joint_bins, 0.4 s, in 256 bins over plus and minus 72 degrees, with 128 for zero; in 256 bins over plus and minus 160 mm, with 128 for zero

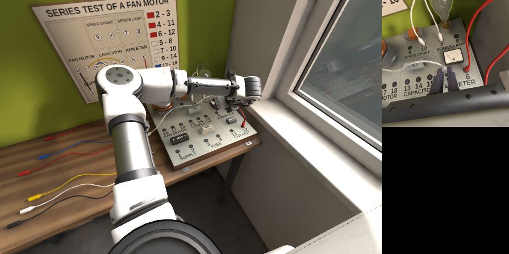R joints -6 105 101 105 -63 -86 -107, 730 -337 87, 64 5 -77, 8 -100 0, 11. Torso joints 576. Base. Camera 244 -28 566, 63 -24 -74, -35 -94 0

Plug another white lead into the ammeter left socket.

129 126 130 128 131 128 126 0 128 128 128 128
